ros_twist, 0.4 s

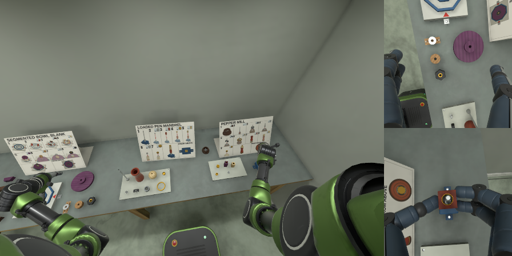R 500 -606 170, -4 -61 -79, -100 -1 5, 17, tips 0 -18 129, 12 16 130, -12 16 130. L 449 677 269, 15 34 -93, 97 -23 8, 126, tips 0 75 145, 12 -74 147, -12 -74 147. Base. Camera 109 -11 1037, 63 -10 -77, -15 -99 0

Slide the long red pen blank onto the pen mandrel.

right_twist: {linear: {x: 0.000, y: 0.002, z: -0.087}, angular: {x: 0.00, y: 0.00, z: 0.00}}
right_gripper: {position: 0.002}
right_thumb: {thumb_x: 0.000, thumb_y: 0.000, thumb_z: 0.000}
right_index: {index_x: 0.000, index_y: 0.000, index_z: 0.000}
right_middle: {middle_x: 0.000, middle_y: 0.000, middle_z: 0.000}
left_twist: {linear: {x: 0.000, y: 0.000, z: 0.000}, angular: {x: 0.00, y: 0.00, z: 0.00}}
left_gripper: {position: 0.126}
left_thumb: {thumb_x: 0.000, thumb_y: 0.000, thumb_z: 0.000}
left_index: {index_x: 0.000, index_y: 0.000, index_z: 0.000}
left_middle: {middle_x: 0.000, middle_y: 0.000, middle_z: 0.000}
cmd_vel: {linear: {x: 0.000, y: 0.000}, angular: {z: 0.000}}
